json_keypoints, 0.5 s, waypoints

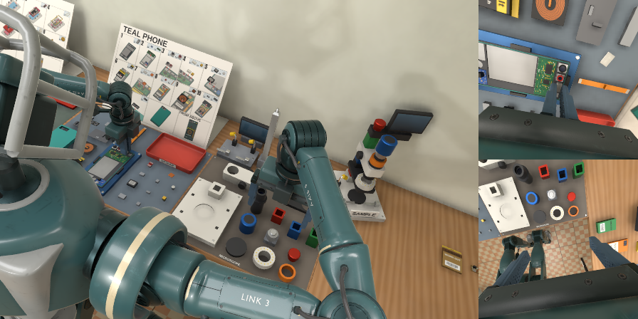R 309 -368 1053, 0 0 -100, 0 -100 0, 110. L 483 159 813, -1 0 -100, 100 0 -1, 8. Base. Camera -194 -404 1675, 68 19 -71, 40 -91 14
{"right": {"points": [308.9, -367.6, 1172.6, 308.9, -302.6, 1052.6, 309.0, -432.6, 1052.6]}, "left": {"points": [483.9, 159.2, 933.4, 497.2, 159.5, 813.3, 469.3, 159.5, 813.4]}, "base": [0.0, 0.0, 0.000]}

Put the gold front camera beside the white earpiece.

{"right": {"points": [309.2, -367.8, 1172.5, 309.2, -302.8, 1052.5, 309.3, -432.8, 1052.5]}, "left": {"points": [483.5, 159.4, 937.5, 504.6, 159.4, 817.4, 461.8, 159.4, 817.5]}, "base": [0.3, -0.5, 0.000]}
